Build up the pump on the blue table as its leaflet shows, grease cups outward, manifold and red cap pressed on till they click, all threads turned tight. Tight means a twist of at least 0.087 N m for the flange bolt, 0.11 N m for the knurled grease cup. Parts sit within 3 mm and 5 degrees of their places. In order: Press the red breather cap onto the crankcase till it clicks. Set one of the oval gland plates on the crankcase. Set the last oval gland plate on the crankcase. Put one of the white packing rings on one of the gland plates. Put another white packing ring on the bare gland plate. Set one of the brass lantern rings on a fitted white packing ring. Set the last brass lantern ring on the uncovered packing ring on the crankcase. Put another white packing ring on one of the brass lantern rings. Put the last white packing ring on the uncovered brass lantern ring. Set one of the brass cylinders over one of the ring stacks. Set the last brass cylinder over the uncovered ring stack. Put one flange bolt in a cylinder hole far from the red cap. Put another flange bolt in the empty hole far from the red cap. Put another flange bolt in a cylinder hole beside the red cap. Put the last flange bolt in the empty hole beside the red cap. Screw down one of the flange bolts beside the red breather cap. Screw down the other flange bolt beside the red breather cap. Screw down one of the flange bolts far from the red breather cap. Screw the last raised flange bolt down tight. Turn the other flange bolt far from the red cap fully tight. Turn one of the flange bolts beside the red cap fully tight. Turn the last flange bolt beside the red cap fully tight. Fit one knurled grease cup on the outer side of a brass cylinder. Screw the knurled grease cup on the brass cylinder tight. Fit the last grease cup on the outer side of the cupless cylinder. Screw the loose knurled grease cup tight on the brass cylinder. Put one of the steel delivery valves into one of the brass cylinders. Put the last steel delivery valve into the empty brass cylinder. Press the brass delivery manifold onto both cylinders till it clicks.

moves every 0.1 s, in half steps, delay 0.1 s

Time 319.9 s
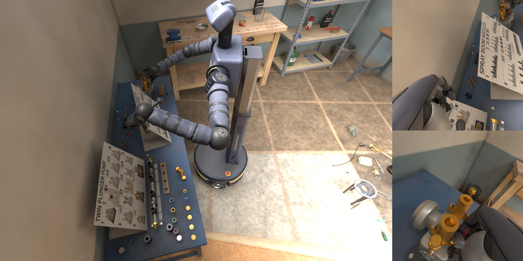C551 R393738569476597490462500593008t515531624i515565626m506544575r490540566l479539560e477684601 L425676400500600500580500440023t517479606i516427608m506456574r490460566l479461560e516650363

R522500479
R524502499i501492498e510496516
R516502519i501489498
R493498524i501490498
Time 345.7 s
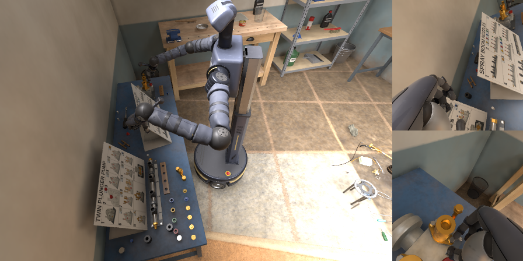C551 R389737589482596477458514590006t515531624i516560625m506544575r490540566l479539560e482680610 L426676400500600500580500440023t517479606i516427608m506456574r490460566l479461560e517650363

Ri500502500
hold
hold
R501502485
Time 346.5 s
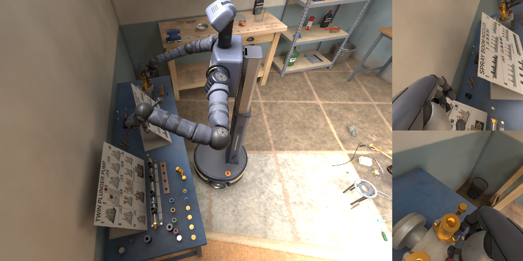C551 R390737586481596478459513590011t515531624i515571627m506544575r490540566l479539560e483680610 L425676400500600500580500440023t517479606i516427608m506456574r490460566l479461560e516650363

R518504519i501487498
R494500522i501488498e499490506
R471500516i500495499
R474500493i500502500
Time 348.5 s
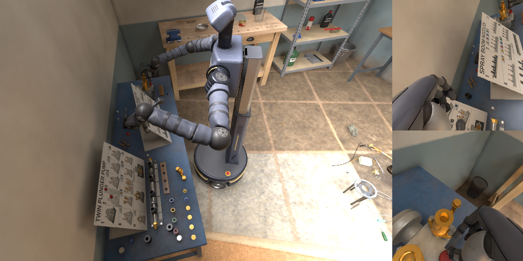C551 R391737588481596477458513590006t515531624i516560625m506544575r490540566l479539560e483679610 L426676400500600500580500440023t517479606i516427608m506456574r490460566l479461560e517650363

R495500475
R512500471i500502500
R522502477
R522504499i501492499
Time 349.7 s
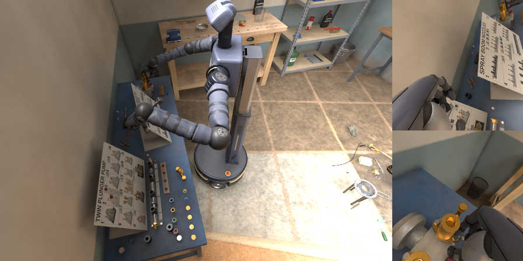C551 R390737585481596478459513590011t515531624i515571627m506544575r490540566l479539560e483680610 L426676401500600500580500440023t517479606i516427608m506456574r490460566l479461560e516650363

R518504519i501488498
R494502522i501488498
R473500516
R476500493i500501500
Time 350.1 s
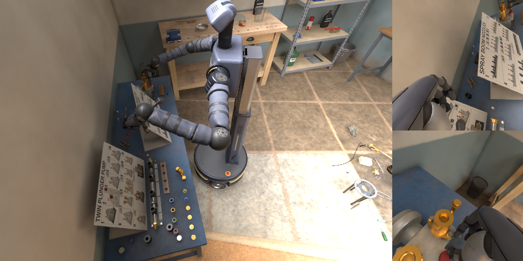C551 R391737588481596477458513590005t515531624i516560625m506543575r490540566l479539560e483680610 L426676400500600500580500440023t517479606i516427608m506456574r490460566l479461560e516650363

R495500475
R512500471i500502501
R522500477i500498500
R524504499i501492499
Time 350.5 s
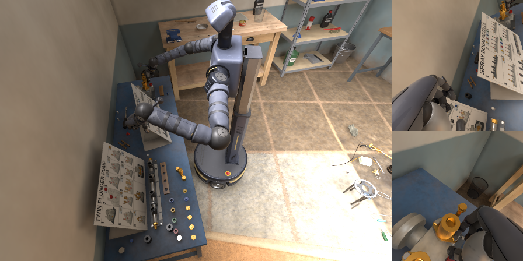C551 R390737586481596478459513590011t515531624i515571627m506544575r490540566l479539560e483680610 L426676400500600500580500440023t517479606i516427608m506456574r490460566l479461560e516650363

R518506517i501488498
R492502522i501489498
R473500520e484490491
R473500510i500501500
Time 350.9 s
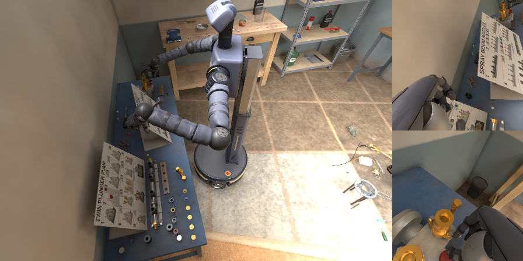C551 R391737588482596477458513590006t515531625i516560625m506544575r490540566l479539560e483680610 L426676400500600500580500440023t517479606i516427608m506456574r490460566l479461560e517650363

hold
Ri500503500
hold
hold
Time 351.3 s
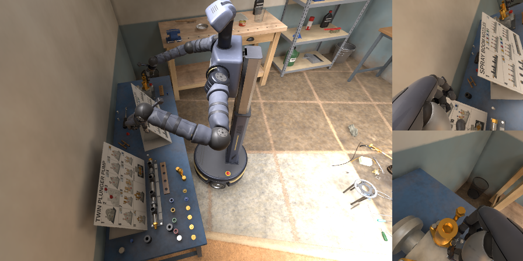C551 R389737589482596477458513590006t515531624i516561625m506544575r490540566l479539560e482679610 L426676400500600500580500440023t517479606i516427608m506456574r490460566l479461560e516650363

hold
R501502485
R506500470
R514500470
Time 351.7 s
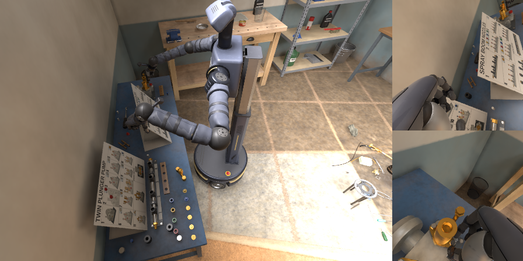C551 R389738587481596477459513590007t515531624i516563625m506544575r490540566l479539560e482680609 L426676400500600500580500440023t517479606i516427608m506456574r490460566l479461560e516650363

R520500478
R522504499i500491499
R518504517i501488498
R494500522i501488498
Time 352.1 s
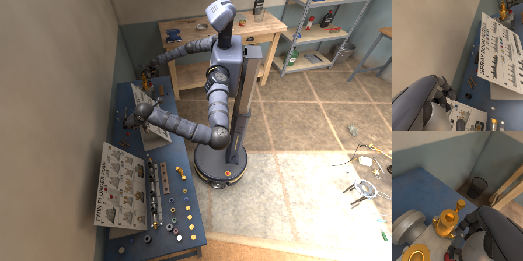C551 R393737586481596478459513590009t516531624i515567626m506543575r490540566l479539560e485680612 L425676400500600500580500440023t517479606i516427608m506456574r490460566l479461560e516650363

R473500516i500495499
R474500493i500501500
R493502475i500503501
R512500471i500502500
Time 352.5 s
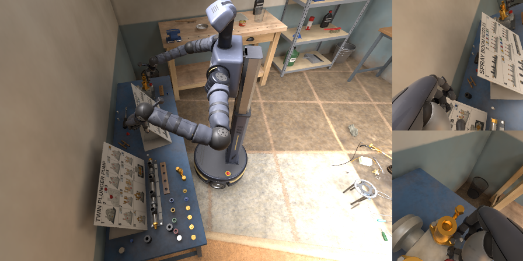C551 R389737588482596477459513590007t515531624i515563625m506544575r490540566l479539560e482680609 L425676400500600500580500440023t517479606i516427608m506456574r490460566l479461560e516650363

R522500477
R524504499i501492499e513496516
R518504517i501488498
R492502522i501489498
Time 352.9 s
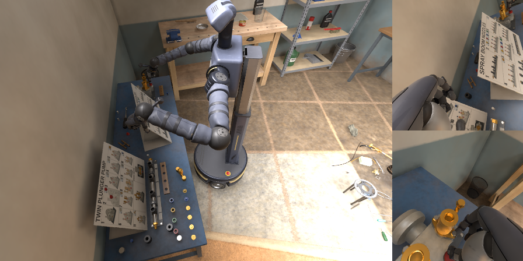C551 R393737586481596478459513590009t515531624i515567626m506544575r490540566l479539560e484680612 L425676400500600500580500440023t517479606i516427608m506456574r490460566l479461560e516650363

R473500516i500495499
R476500493i500501500
R493500475
R512500471i500502500
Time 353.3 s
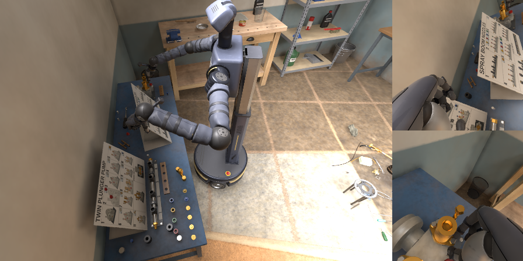C551 R389738588482596477459513590007t515531624i515563626m506544575r490540566l479539560e482680609 L425676400500600500580500440023t517479606i516427608m506456574r490460566l479461560e516650363

R522500477i500498500
R524504499i501492499
R516502517i501488498
R492500522i502489498
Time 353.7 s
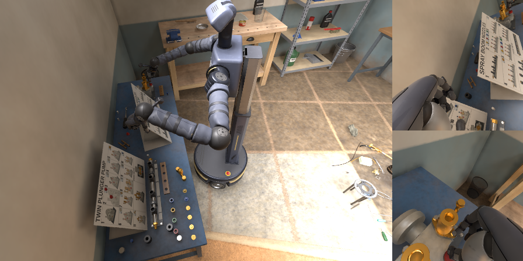C551 R393737586481596478459513590009t516531624i515566626m506543575r490540566l479539560e485680611 L426676400500600500580500440023t517479606i516427608m506456574r490460566l479461560e516650363

R471500518i500496499
R473500510i500501500
Ri499503501
R500500500
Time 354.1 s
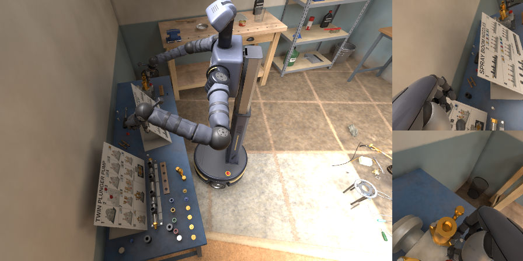C551 R389738589482596477458514590006t515531624i516560625m506544575r490540566l479539560e482680610 L425676400500600500580500440023t517479606i516427608m506456574r490460566l479461560e517650363

hold
hold
hold
R507488505500492500500e508486517
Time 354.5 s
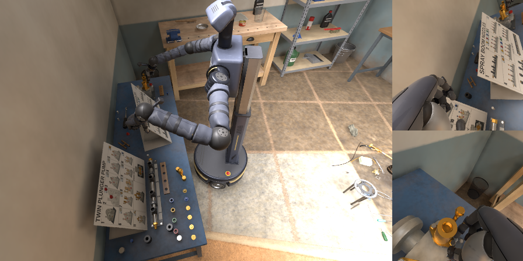C551 R389737589481596477458513590007t515531624i515562626m506544575r490540566l479539560e483680609 L426676400500600500580500440023t517479606i516427608m506456574r490460566l479461560e516650363

R518474510500480500500
R537466521502462502500
R554468526502444502500
R566470531502432502500
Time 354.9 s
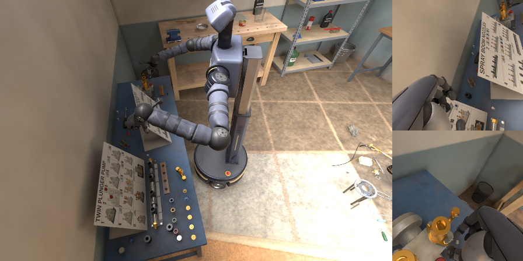C551 R394732592486596475441512580007t515531624i515562626m506544575r490540566l479539560e492675620 L425676400500600500580500440023t517479606i516427608m506456574r490460566l479461560e516650363

R568470533500426502500
R568472533500424502500
R568470533500424502500
R568470533501424504500
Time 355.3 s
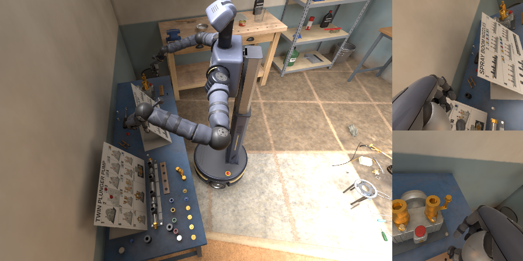C551 R409726598499596473408510539007t515531624i515562626m506544575r490540566l479539560e510667632 L426676400500600500580500440023t517479606i516427608m506456574r490460566l479461560e516650363

R568470533499424504500
R568470533498426502500
R568470533498426502500
R568470531496426503500
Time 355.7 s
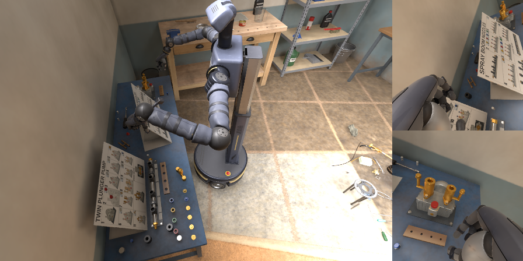C551 R424720605511596476401508486007t515531624i515562626m506544575r490540566l479539560e521661637 L426676400500600500580500440023t517479606i516427608m506456574r490460566l479461560e516650363

R565472529496428503500
R558474525496436503500
R550478522496444501500
R541482518496452501500e498494500
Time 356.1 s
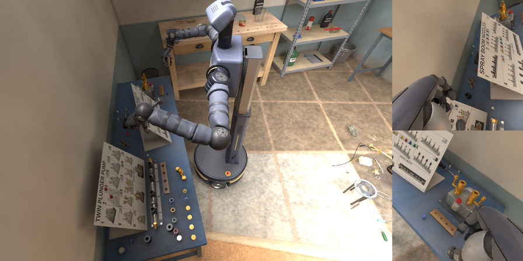C551 R438714611519597482419505441007t515531624i515562626m506544575r490540566l479539560e525659638 L426676400500600500580500440023t517479606i516427608m506456574r490460566l479461560e516650363

R534486515498462500500e496492501
R525490511500472500500
R518494507500482498500
R509496504498490498500
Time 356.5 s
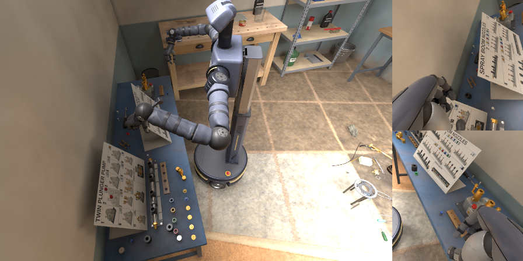C551 R444712614522597487437503423007t515531624i515562626m506544575r490540566l479539560e525658638 L426676400500600500580500440023t517479606i516427608m506456574r490460566l479461560e516650363

hold
R500500500500500500500
hold
hold
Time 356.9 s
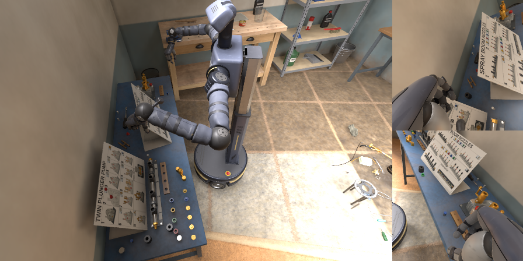C551 R445711615522596486439503421007t515531624i515562626m506544575r490540566l479539560e525658638 L426676400500600500580500440023t517479606i516427608m506456574r490460566l479461560e516650363

B501500501
B508500507
B520500520
R494502499 L496502499 B534501535
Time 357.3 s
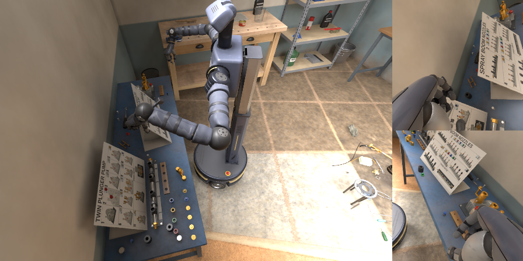C551 R443711614522597487440503420007t515531624i515562626m506544575r490540566l479539560e518658638 L426676399499600500581501441023t517479606i516427608m506456574r490460566l479461560e516650363

R487504497 B546502547
L489506496 B555503555
B560503558
B561503559
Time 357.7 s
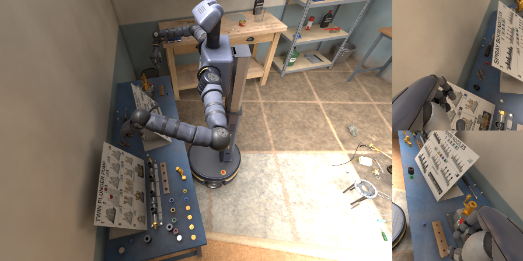C551 R406711599524596490452503413007t515531624i515562626m506544575r490540566l479539560e474659633 L420676384500600500588500453023t517479606i516427608m506456574r490460566l479461560e515650362

B558503556
B552503551
B541502539
B528501526
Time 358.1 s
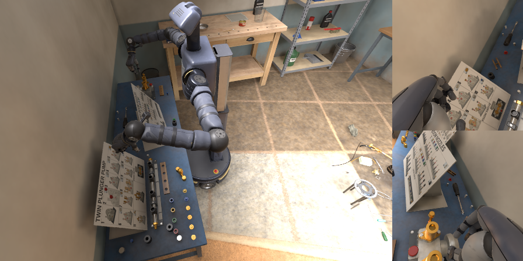C551 R367712577526596494466503406007t515531624i515562626m506544575r490540566l479539560e433659623 L416676367500600500595500468023t517479606i516427608m506456574r490460566l479461560e514650360

B514501511
R509496506 L509494506
hold
hold
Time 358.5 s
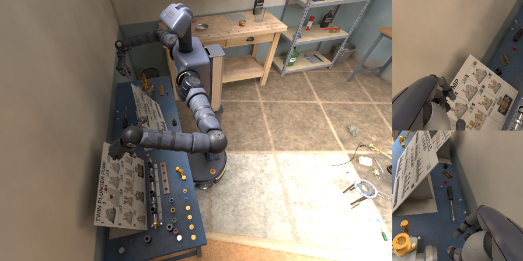C551 R360711572526596495469503405007t515531624i515562626m506544575r490540566l479539560e427658621 L415676364500600500596500471023t517479606i516427608m506456574r490460566l479461560e513650360

hold
R498502498
hold
hold
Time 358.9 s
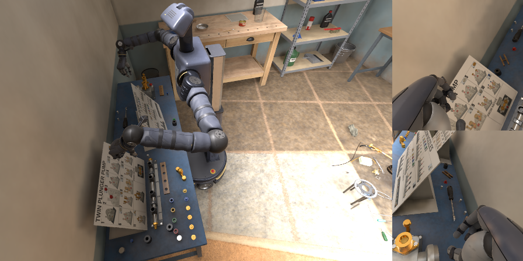C551 R360711572526596495469503405007t515531624i515562626m506544575r490540566l479539560e427658621 L415676364500600500596500471023t517479606i516427608m506456574r490460566l479461560e513650360

hold
hold
hold
R507514507500488500500 B500500500
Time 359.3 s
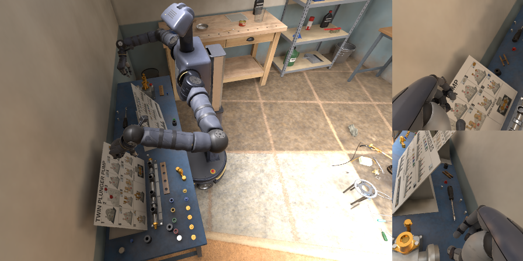C551 R361711572526596495469503405007t515531624i515562626m506544575r490540566l479539560e427658621 L415676364500600500596500471023t517479606i516427608m506456574r490460566l479461560e513650360

R519530514498474500500
R532548524498458500500
R539560533498446500500
R539564533498444500500
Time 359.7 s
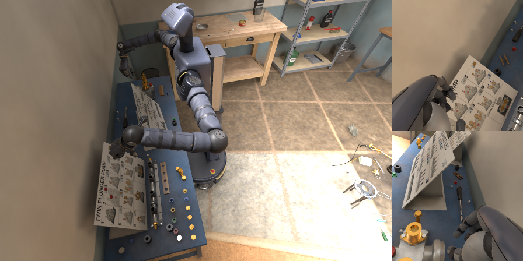C551 R366719576526597500492502400007t515531624i515562626m506544575r490540566l479539560e426662619 L416676364500600500596500471023t517479606i516427608m506456574r490460566l479461560e513650360

R537560529498448498500
R534550526498456498500
R527538521498464500500
R520528516500474500500
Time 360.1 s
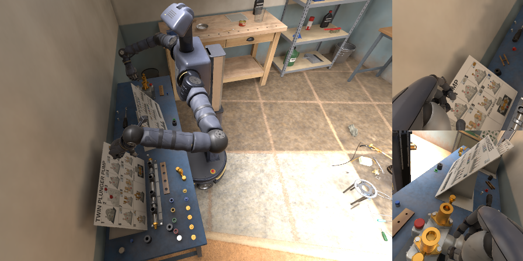C551 R373731582525597507527500404007t515531624i515562626m506544575r490540566l479539560e424666617 L415676364500600500596500471023t517479606i516427608m506456574r490460566l479461560e513650360

R512518510500482500500
R507510505500490500500
hold
hold
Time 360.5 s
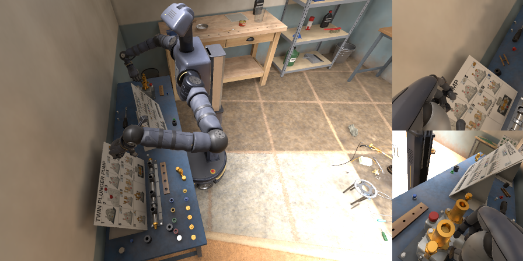C551 R375734584524597509538500407007t515531624i515562626m506544575r490540566l479539560e424667617 L415676364500600500596500471023t517479606i516427608m506456574r490460566l479461560e513650360

hold
hold
R500512500502500500500
R500522500
R500518500
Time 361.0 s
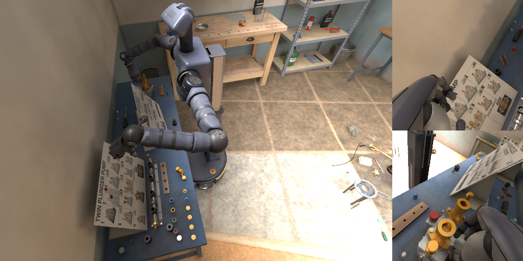C551 R375736584524597510538500407007t515531624i515562626m506544575r490540566l479539560e423668616 L415676364500600500596500471023t517479606i516427608m506456574r490460566l479461560e513650360

hold
R500500502
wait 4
R500498500
hold
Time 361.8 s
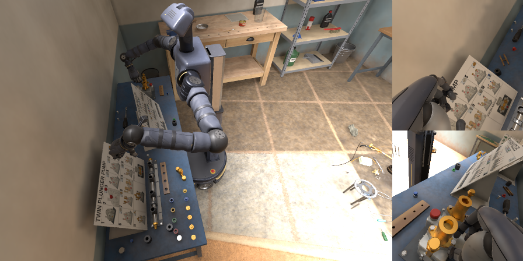C551 R375737585524597510538500407007t515531624i515562626m506544575r490540566l479539560e423668616 L415676364500600500596500471023t517479606i516427608m506456574r490460566l479461560e513650360

hold
hold
R497500515
R494500528
R488500529
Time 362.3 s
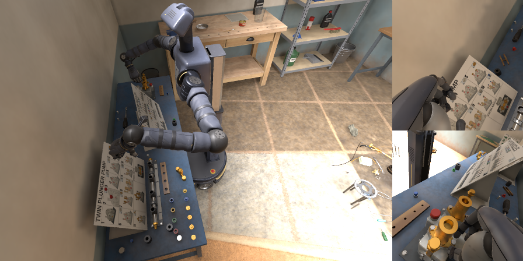C551 R375737587524597510538500408007t515531624i515563626m506544575r490540566l479539560e423668616 L415676364500600500596500471023t517479606i516427608m506456574r490460566l479461560e513650360

R481500518i501496499
R477502499i501491498
R481504479i502487497
R507502476i502489497e501492504
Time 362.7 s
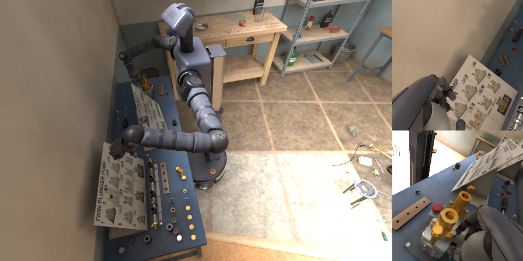C551 R371737588524597510538500407008t515531624i515565626m506544575r490540566l479539560e420669614 L416676364500600500596500471023t517479606i516427608m506456574r490460566l479461560e514650360

R529498484i500498499
R526496507i499502501
R507500525i499504501
R488502529
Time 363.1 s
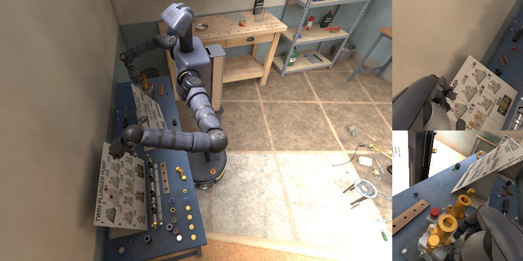C551 R375737586524597511538501408007t515531624i515563625m506544575r490540566l479539560e423667616 L416676364500600500596500471023t517479606i516427608m506456574r490460566l479461560e513650360

R477502519
R475502499i501492499
R483504479i501488498
R509502476i501490498
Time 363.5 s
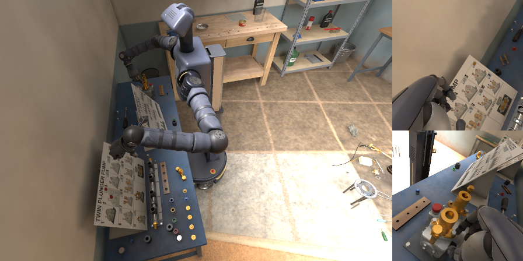C551 R371737588524597510538500407008t515531624i515565626m506543575r490540566l479539560e420669614 L415676364500600500596500471023t517479606i516427608m506456574r490460566l479461560e513650360

R529498484i500498500
R526498507i500501501
R505500525i500502501
R488500529i500501500
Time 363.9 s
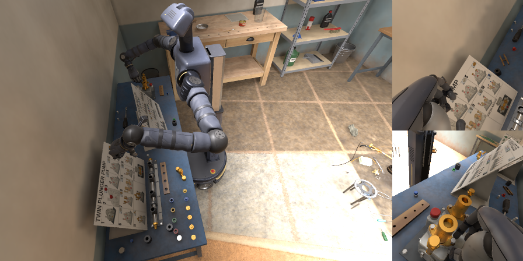C551 R375737586524597510538501408007t515531624i515563626m506544575r490540566l479539560e423667616 L416676364500600500596500471023t517479606i516427608m506456574r490460566l479461560e513650360

R477502519
R475502499i501492498
R481502479i501487497
R507502476i501489497
